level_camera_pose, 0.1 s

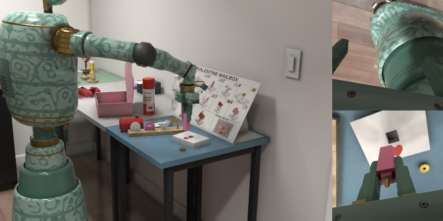R 92 591 1906, -1 100 0, 61 1 -79, 21. L -530 781 2181, 0 100 0, 55 0 -83, 110. Base. Camera 1484, 0 28 96, 100 0 0
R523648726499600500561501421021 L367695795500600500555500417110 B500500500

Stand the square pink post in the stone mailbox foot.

R527652726500600500567500426000
